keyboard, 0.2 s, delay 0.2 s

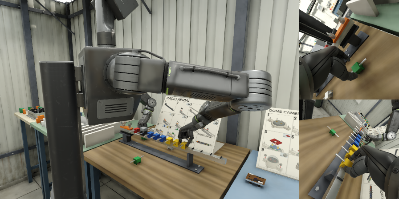R 168 348 774, -2 100 2, -76 -3 65, 6, tips 14 30 103, 12 59 104, 5 38 53, -8 36 47, -19 35 43. L -41 407 1081, 16 98 -13, 65 0 76, 26, tips 12 -12 105, 12 -66 105, 5 -36 62, -8 -34 55, -18 -33 50. Base. Camera 454, 0 17 99, 100 1 0

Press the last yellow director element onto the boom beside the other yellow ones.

R> r8 x6
